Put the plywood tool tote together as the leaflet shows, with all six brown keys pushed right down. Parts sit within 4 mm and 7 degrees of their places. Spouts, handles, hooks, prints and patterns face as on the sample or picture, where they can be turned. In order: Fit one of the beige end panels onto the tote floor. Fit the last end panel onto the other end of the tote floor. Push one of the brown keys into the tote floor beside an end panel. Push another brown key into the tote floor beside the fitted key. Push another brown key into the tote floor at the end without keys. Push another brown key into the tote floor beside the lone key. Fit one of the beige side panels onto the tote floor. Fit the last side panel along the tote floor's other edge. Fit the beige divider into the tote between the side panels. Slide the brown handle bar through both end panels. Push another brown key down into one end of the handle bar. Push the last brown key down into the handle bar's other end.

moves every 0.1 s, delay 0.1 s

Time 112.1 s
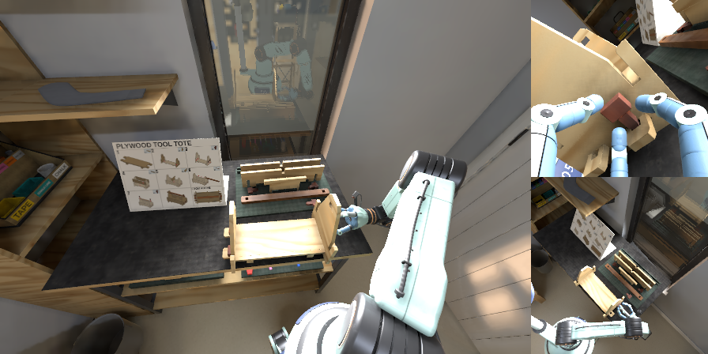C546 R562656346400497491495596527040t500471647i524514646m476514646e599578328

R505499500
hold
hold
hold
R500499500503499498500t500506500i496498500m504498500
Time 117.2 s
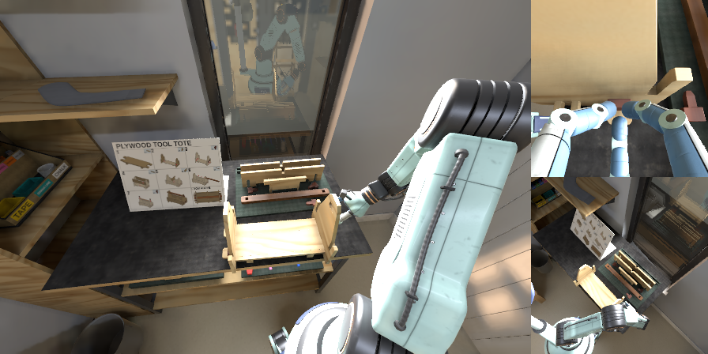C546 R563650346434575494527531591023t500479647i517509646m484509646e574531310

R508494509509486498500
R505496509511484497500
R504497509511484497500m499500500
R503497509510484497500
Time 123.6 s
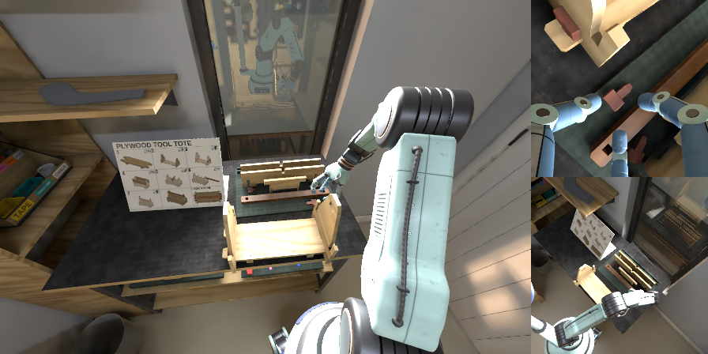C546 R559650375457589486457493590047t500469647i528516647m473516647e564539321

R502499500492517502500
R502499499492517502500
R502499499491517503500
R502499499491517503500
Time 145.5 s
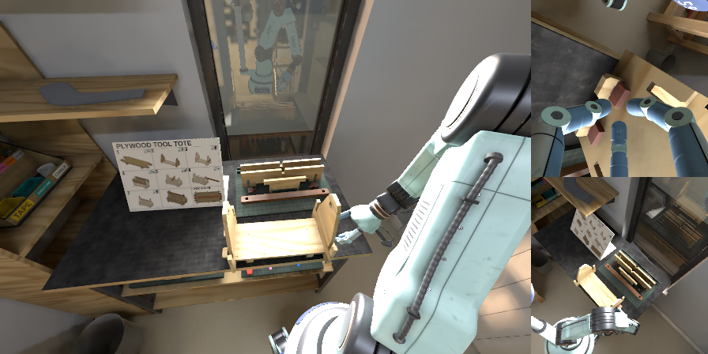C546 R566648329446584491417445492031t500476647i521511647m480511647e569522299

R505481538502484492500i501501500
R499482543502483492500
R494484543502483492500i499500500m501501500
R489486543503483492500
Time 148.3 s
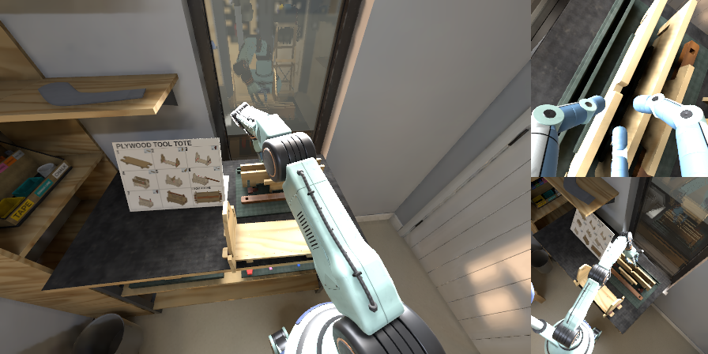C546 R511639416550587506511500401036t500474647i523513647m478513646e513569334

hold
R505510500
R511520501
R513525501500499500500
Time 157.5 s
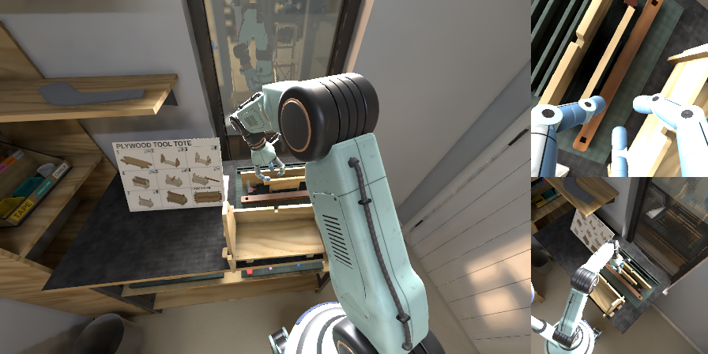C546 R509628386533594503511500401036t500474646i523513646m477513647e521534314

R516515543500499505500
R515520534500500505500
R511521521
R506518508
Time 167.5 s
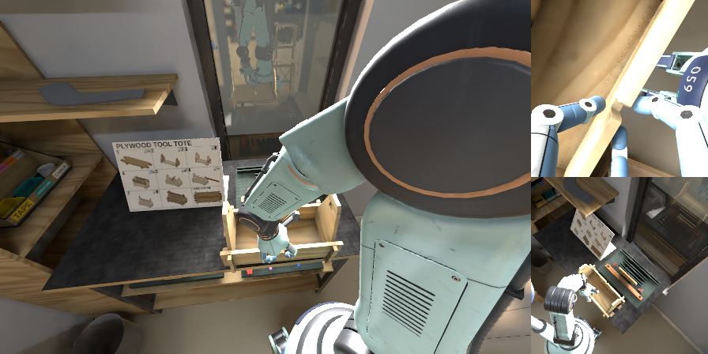C546 R510642311525597503510500400035t500474646i522513646m478513646e531510274

R494471520
R497477533
R499481545500500499500
R501487551
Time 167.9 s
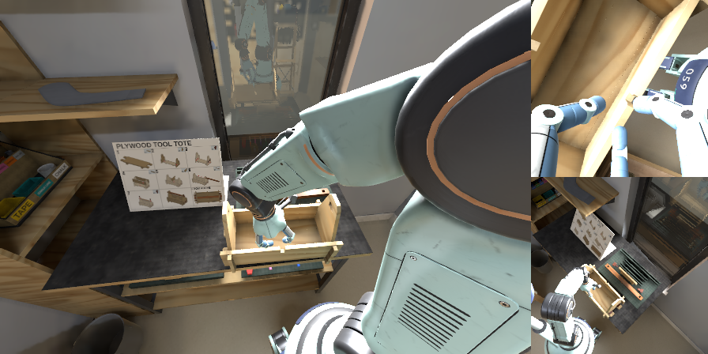C546 R508631322525597502510500400035t500474646i522513646m478513646e533510275

R503491552501500499500
R504494553
R504496553
R505497553
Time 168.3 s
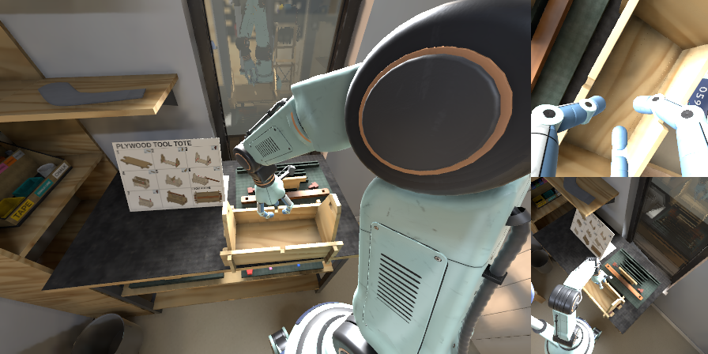C546 R510627344526597502509500400035t500474646i522513646m478513646e529514286

R505498553502499500500
R506499552
R506501553
R507505552501499500500
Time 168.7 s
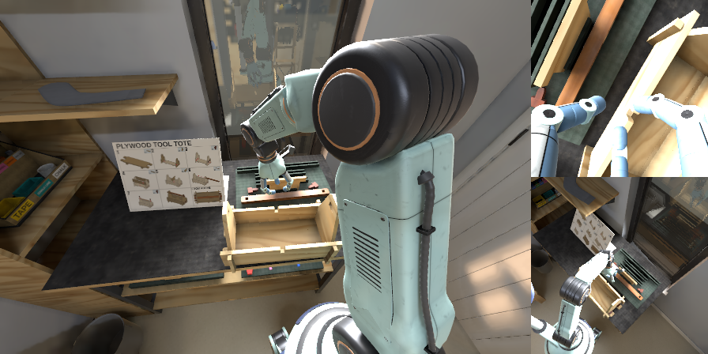C546 R512626367526597503510501401035t500474646i522513646m478513646e527522299

R508511551
R509516546500499500500
R509519537500499500500
R507519522
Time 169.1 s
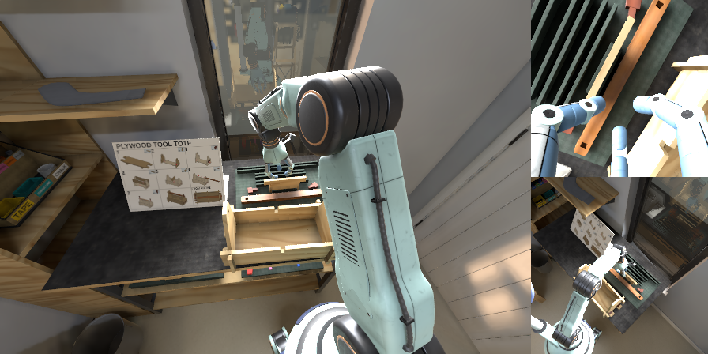C546 R516631388526597503511500401035t500474646i522513646m478513646e526533314

R505517509501499500500
R503510502
hold
hold
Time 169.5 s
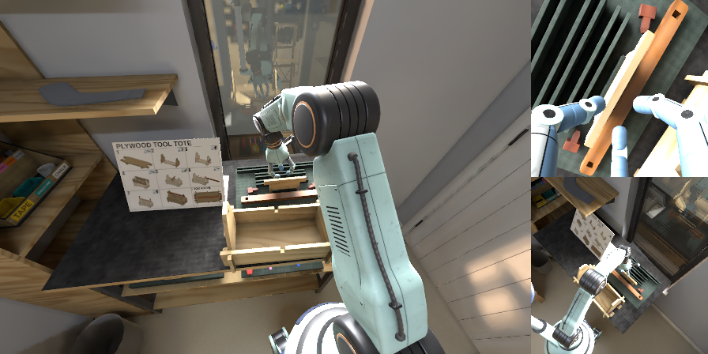C546 R518636392525597503512500401035t500474646i522513646m478513646e526535317

hold
R502511500
R505522500
R507528501
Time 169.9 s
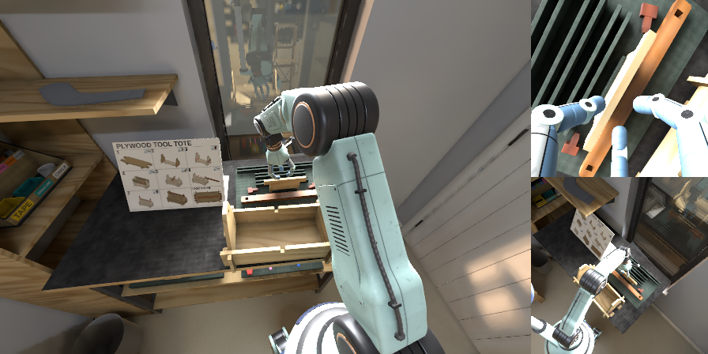C546 R519641392525597504512500401035t500474646i522513646m478513646e526537318

R506525501501500501500
R504521501
R504516500
R502509500
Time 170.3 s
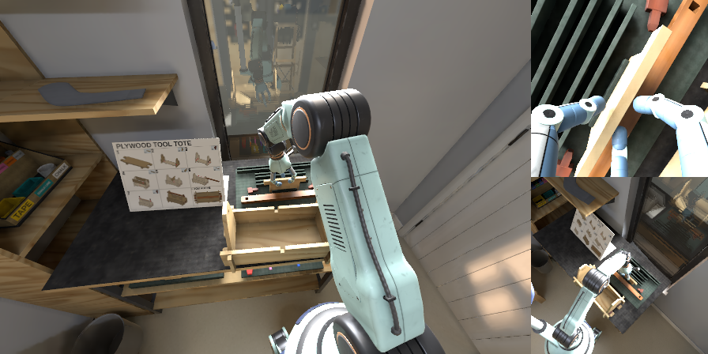C546 R521650392525597504512501401035t500474646i522513646m478513646e526540321

hold
hold
hold
Rt500512500i491495500m509494500
hold
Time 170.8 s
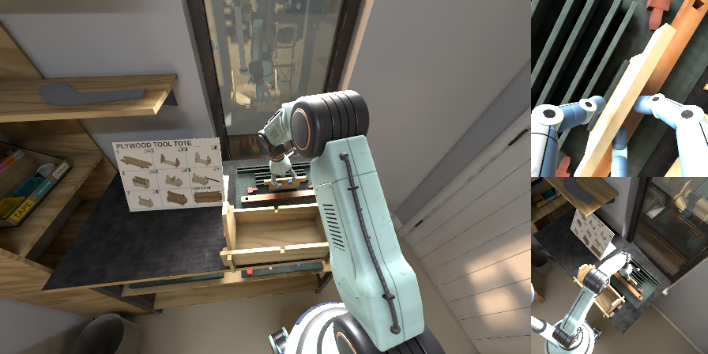C546 R521651392525597504512501401031t500477647i521512646m480512646e526540322

Rt500505500i496497500m504498500
Rt500507496i490494495m510495495
Rt500516490i480488487m520488486
Rt500525485i471483478m529482478
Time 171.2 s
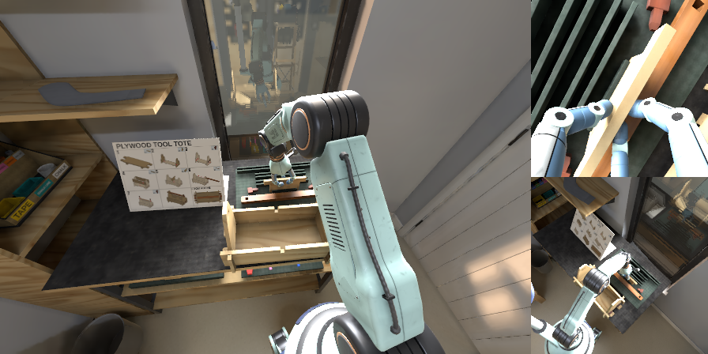C546 R521651392525597504512501401007t500485645i506507642m494507642e526541322

R500494500t500526483i475483478m525482478
R500485500t500527483i477483479m524482479
R500478499500502500500i477483479
R500475497500504500500
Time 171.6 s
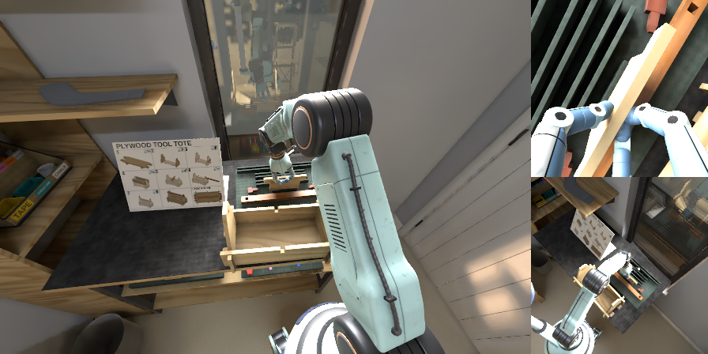C546 R521646392525597504511502401006t500485645i506507642m495507642e526538320

R499474493501508500500
R497475489501513500500m522483479
R496476484501516500500t500526484i477483480
R496476481501517500500i478483480m522483480
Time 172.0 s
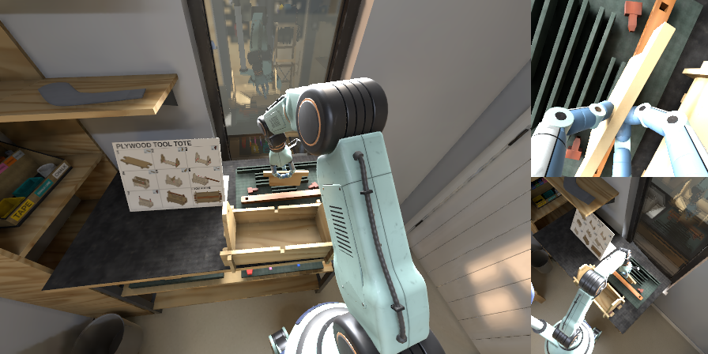C546 R520635387525597501494503400006t500485645i506507642m495507642e527532314

R496477479501518500500
R495478477501518500500t500525484m521483480
R495478475500518500500i479484481m521483481
R495479474500519501500t500525485
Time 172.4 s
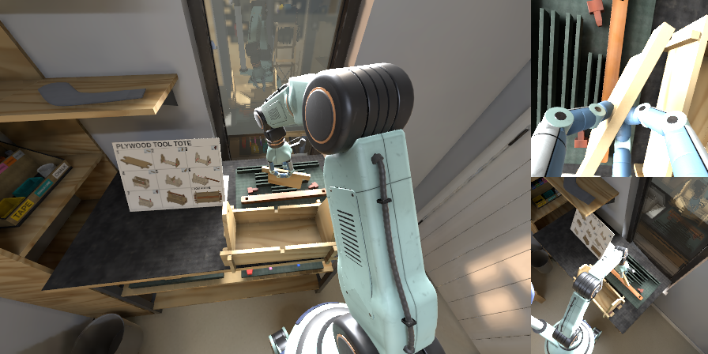C546 R518625377524597496467505406006t500485645i506507642m495507642e528526306

R494481474500518501500
R495483474500518500500
R495484473499518500500m521484481
R495486473499518501500
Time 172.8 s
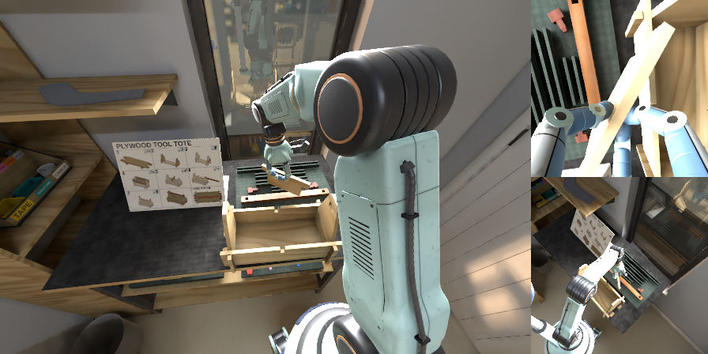C546 R516618366522597491443505418006t500485645i506507642m495507642e530520298

R495488472499518501500
R496489472499518501500
R496491473499518501500
R496492473499518501500i479484482
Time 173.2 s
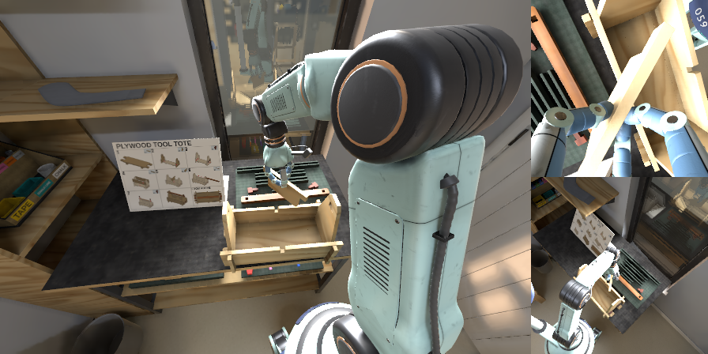C546 R514613353517597485423503437006t500485645i506507642m495507642e532515290

R496493474498518501500
R496495475498518501500
R496498476498518500500m520484482
R497500478498518500500
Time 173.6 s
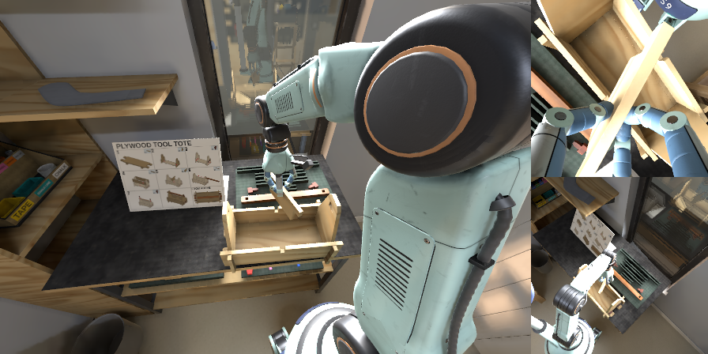C546 R512611342511597479409501460006t500485645i506507642m495507642e535512283

R497501479498518500500
R497503481499517500500
R498507484499516500500t500524485
R498513487499513501500
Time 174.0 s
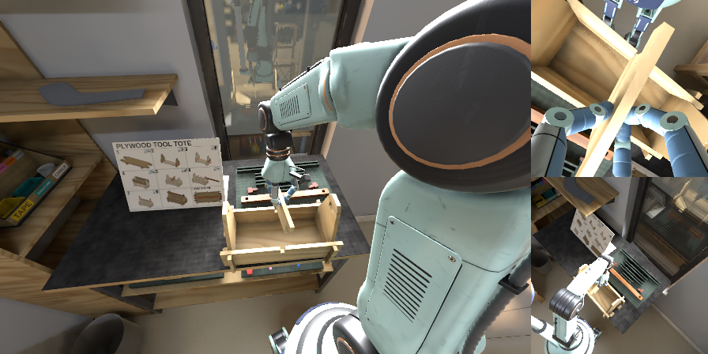C546 R510613334505597475401501485006t500485645i506507642m495507642e536511279

R499517492499508501500
R500517497499503500500t500525485
R500513500
hold
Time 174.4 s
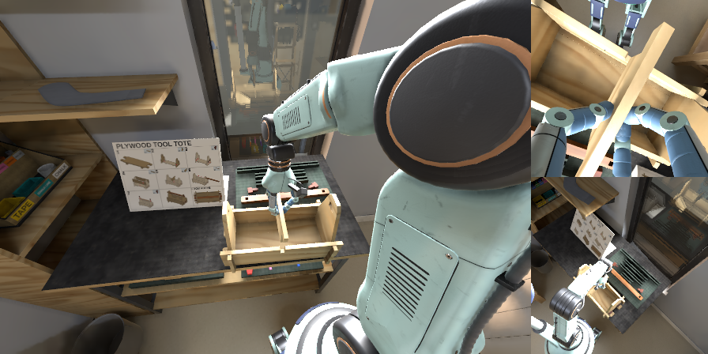C546 R510620332502596474400500492006t500485645i506507642m495507642e536512281

R500501500
hold
hold
R501507501501501499500
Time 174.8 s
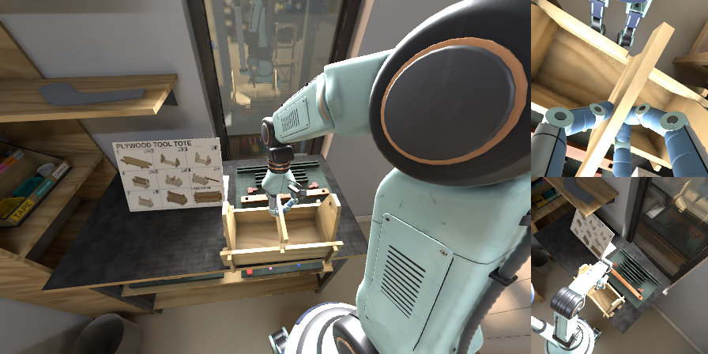C546 R510620332502597474400500492006t500485645i506507642m495507642e536512281

R502513501501502498500t500524485
R501516501
R500515500
R500519500
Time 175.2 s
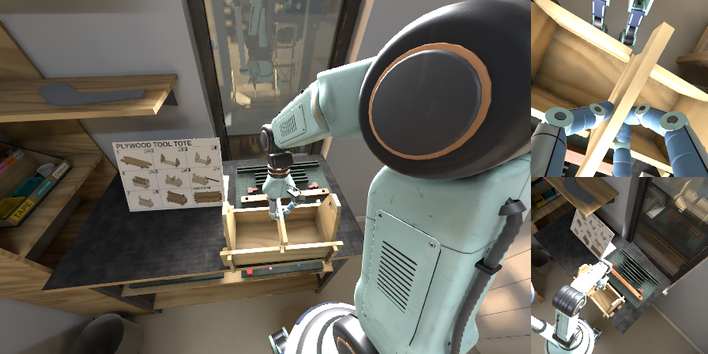C546 R510626332504597475400502493006t500485645i506507642m495507642e534513284

R500523499t500525485
R500525500
R500524500
R500520500
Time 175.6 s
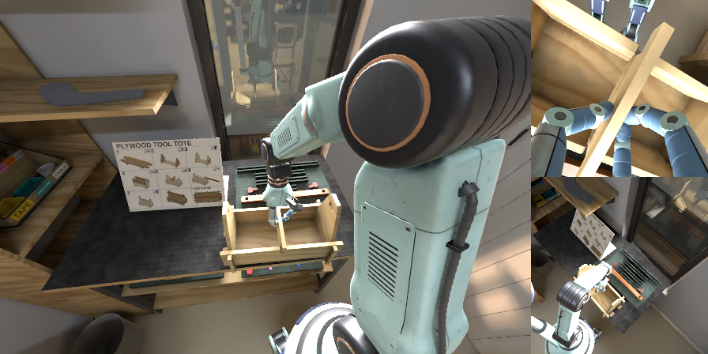C546 R510637332504597475400502493006t500485645i506507642m495507642e532516290

R500515500
R500513500
R501513500
R500512500t500524485
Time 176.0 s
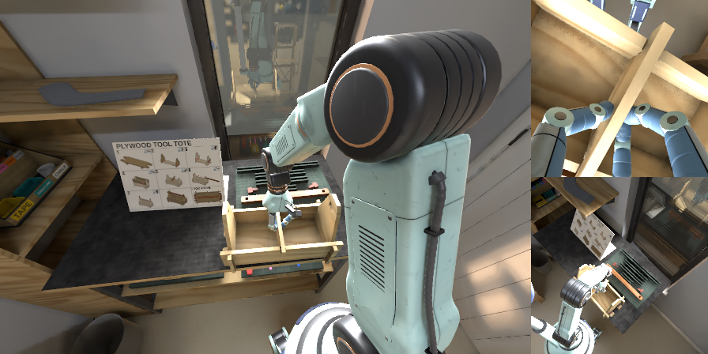C546 R510643332504597475400502493006t500485645i506507642m495507642e530518294

R500510500
R500506500
hold
Rt500525485i479484481m521484481
hold
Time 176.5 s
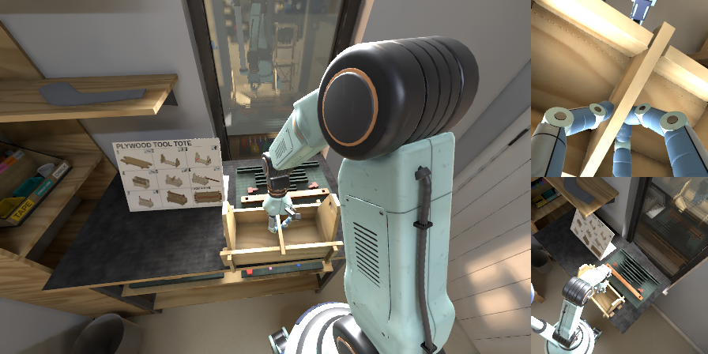C546 R510646332504597475400502493007t500484645i506507642m495508642e529519296

Rt500519489i483487486m516487486
Rt500507497i494495496m506495496
Rt500499500i501500500m499500500
Rt500497500i503501500m497501500
Rt500495500i504502500m496502500
Rt500482501i517508503m481509503
Rt500481501i522510504m475511504
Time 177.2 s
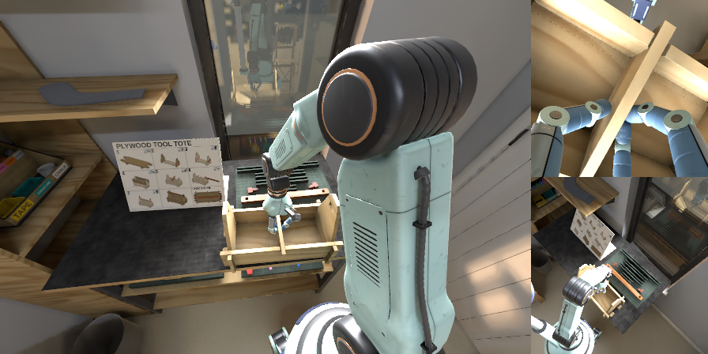C546 R510646332504597475400502493022t500476646i513511643m488511643e529519296

R500500500t500488500m481508503
Rt500496500i510504501m490503501
hold
hold
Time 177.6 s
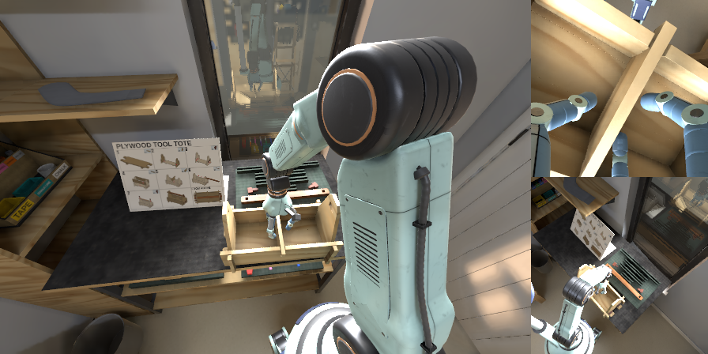C546 R510646332504597475400502493055t500464646i530518646m469518646e529519296

hold
R500498500i501500500
R500490503
R499480506500501500500
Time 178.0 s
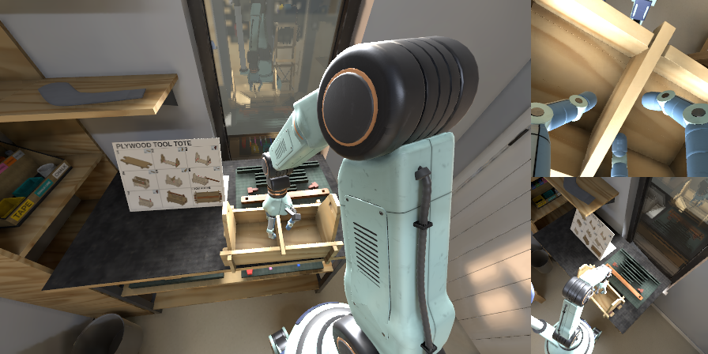C546 R510644332504597475400502493056t500464647i531518646m469518646e530519295

R498474509500503500500
R498473511501505499500
R497479514502510498500
R495486516502514497500
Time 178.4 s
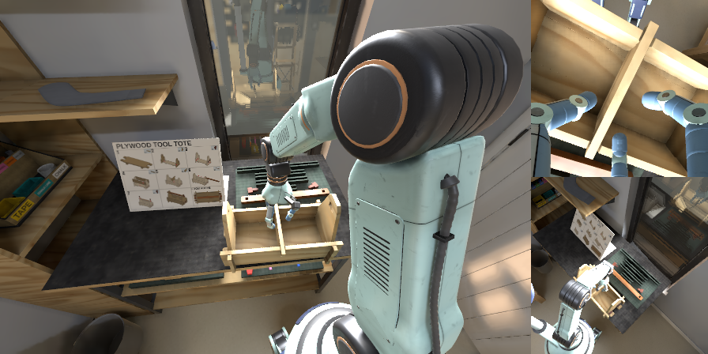C546 R509634337503597476400503502056t500464647i531518646m469518646e532516291

R494491517503517497500
R493495517503517497500
R493498519503518497500
R493500520503518497500
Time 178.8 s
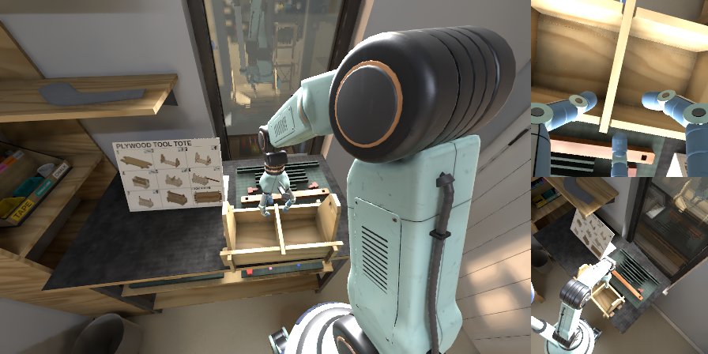C546 R506631346502598480405508531056t500464647i531518646m469518646e531517294

R492501521504518498500
R492503522504518498500
R492504523504518498500
R492504522503517498500
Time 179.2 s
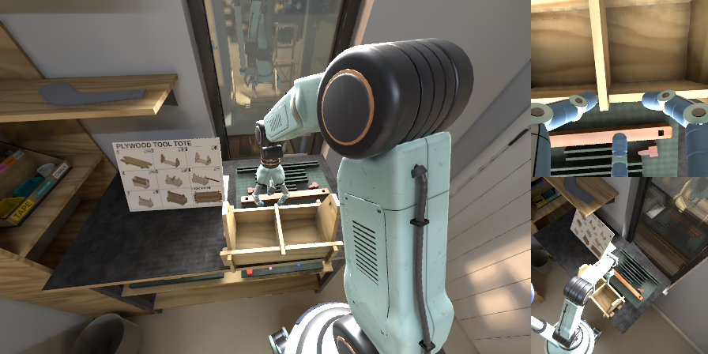C546 R503632355500599484416509553056t500464647i531518646m469518646e529520298

R491505522503518498500
R491507522504518498500
R492508522504517499500
R493508522504517499500
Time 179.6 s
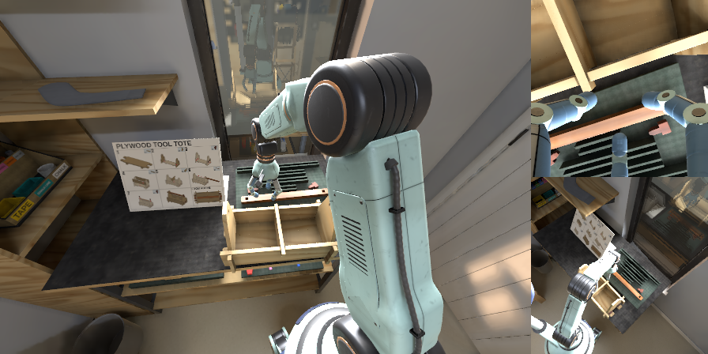C546 R499635366499599489435508576056t500464647i531518646m469518646e527525304

R493510522504518499500
R492511520504518499500
R493512519504518499500
R494513518504518499500
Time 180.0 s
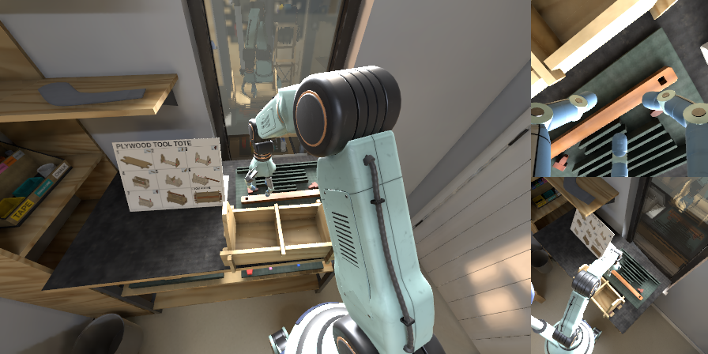C546 R496639373499600494455505589056t500464647i531518646m469518646e524530310

R494514517504518499500
R494515516504518500500
R495517514503516500500
R496520512503514499500
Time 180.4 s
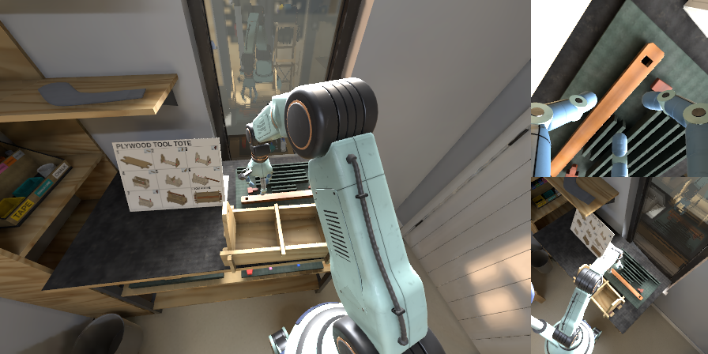C546 R494647381499600499483500599056t500464647i531518646m469518646e522535315

R498520507502508499500
R499518502501503500500
R500511500
hold
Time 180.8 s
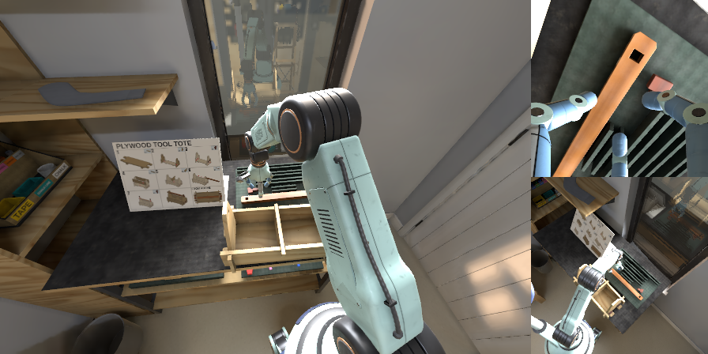C546 R493653383500600501488499599056t500464647i531518646m469518646e520539318

hold
hold
R503509501499500500500
R507517501
R506520501499500500500
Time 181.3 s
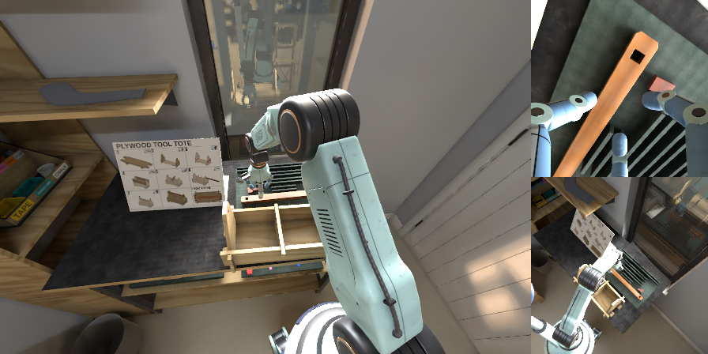C546 R494656383500600500488500599056t500464647i531518646m469518646e520541320

R504518500
R501517500
R500515499500499500500
R501510494500497500500
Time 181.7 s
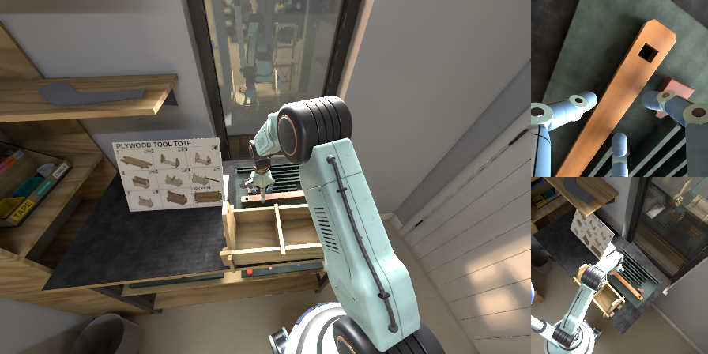C546 R496665383500600499487501599056t500464647i531518646m469518646e520544323

R502503489500496500500
R502501487500496500500m498499501
R503500487500496500500
R503500488500495500500
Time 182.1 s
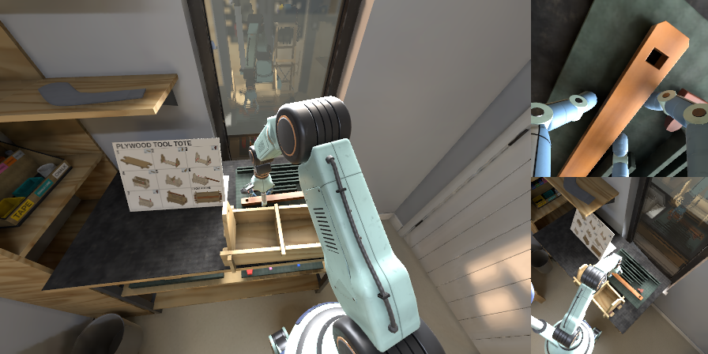C546 R496666378500600499482501598057t500464647i532519646m469518646e520542321

R503500488500495500500
R505500490500496500500i500499501
R508500494499497500500m501500500
R511500500
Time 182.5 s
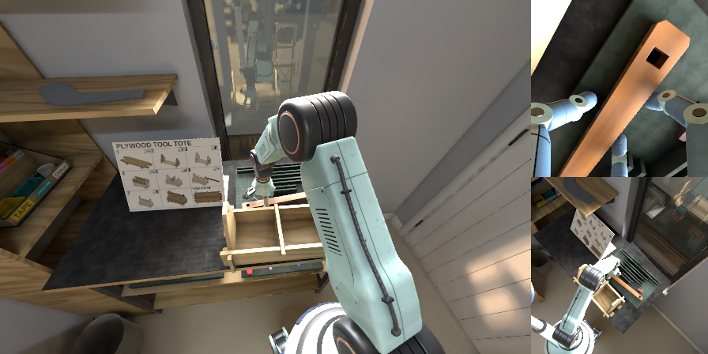C546 R499666374500600499475501597057t500464647i532519647m468518647e521540319

R515500504
R518500506
R520500506
R520500506i499500499
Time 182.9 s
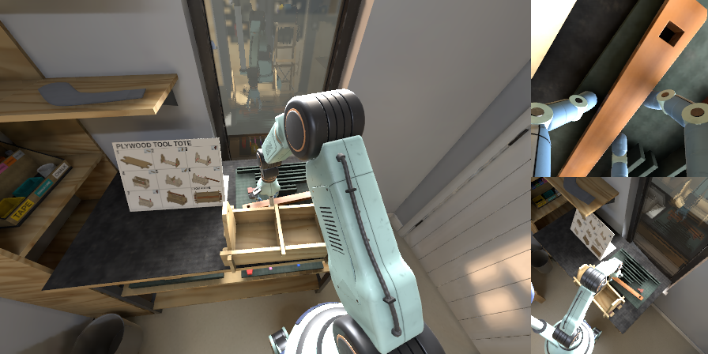C546 R505666375500600499475501597057t500464647i532518647m468518647e524539320

R521500506i500500499
R520500505
R521500505
R520500506
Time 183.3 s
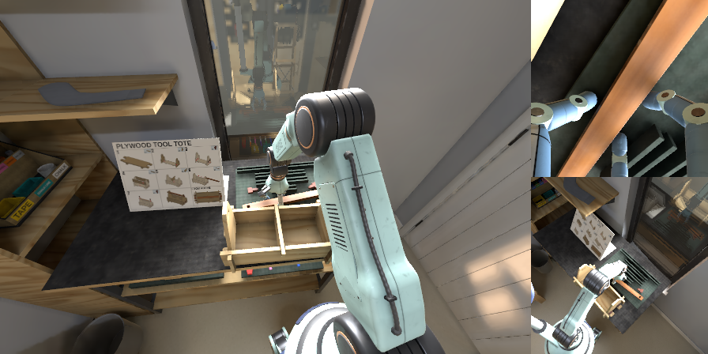C546 R514666378500600499475501597056t500464647i532518646m469518647e529539321

R520500506
R518500505
R515500504
R509500502
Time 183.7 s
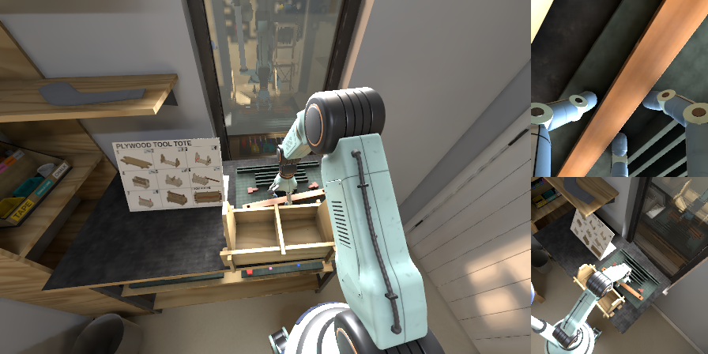C546 R522666380500600499475501597057t500464647i532518646m469518647e533539322

hold
hold
hold
hold
Rt500505500i496498500m505497500
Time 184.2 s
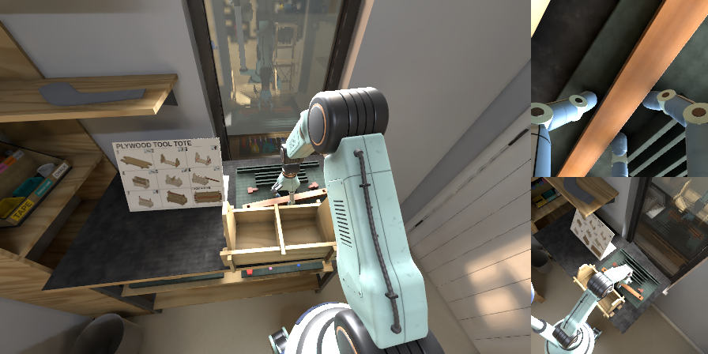C546 R524665380500600499475501597056t500464647i532518646m469518647e533539322

hold
Rt500505500i496498500m505497500
Rt500505500i496498500m505497500
Rt500505500i496498500m505497500
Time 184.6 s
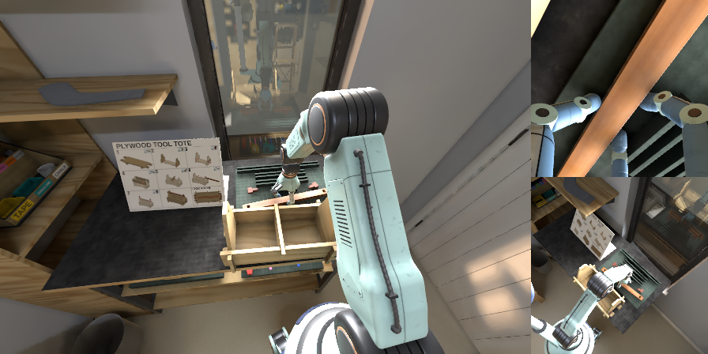C546 R524665380500600499475501597044t500470647i527516646m475515647e533539323

Rt500499500m501500500
Ri496497500
hold
Ri496497500
Rt500501500i496497500
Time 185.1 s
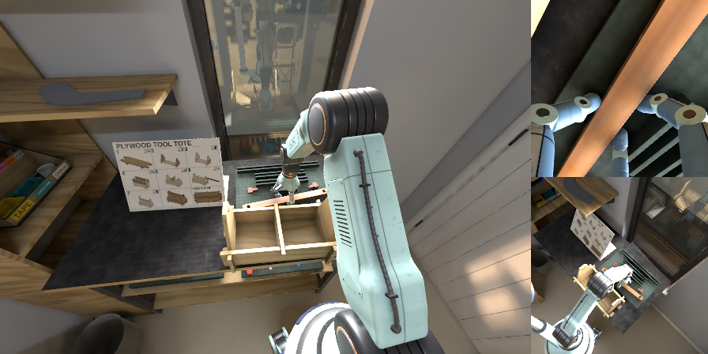C546 R524665380500600499475501597043t500468647i523514647m475515647e533539322

Ri496497500
Ri495496500
Ri495496500
Ri495496499
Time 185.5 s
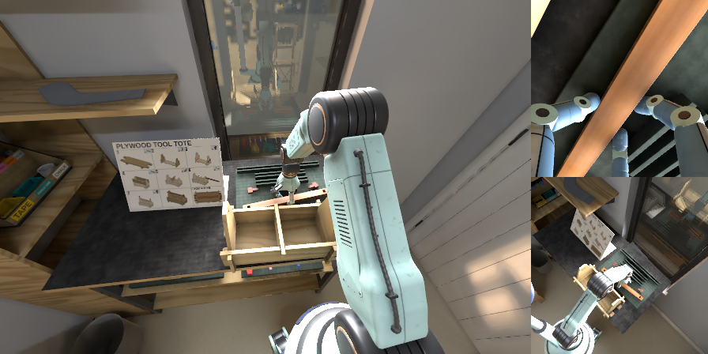C546 R524665380500600499475501597041t500467647i520513647m475515647e533539322

Ri494495499
Ri494495499
Ri494495499
Rt500507498i493494497m506496498
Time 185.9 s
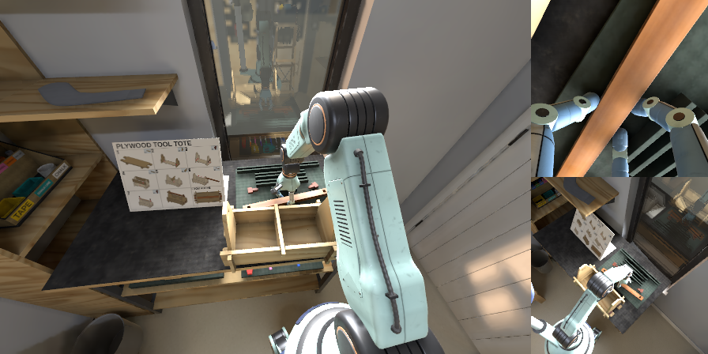C546 R524665380500600499475501597039t500467647i516511648m475515647e533539322

Rt500517494i484488489m518489492
Rt500525490i475483482m526484485
R500498500t500527488i477481481m522486486
R500490500t500526489i482483484
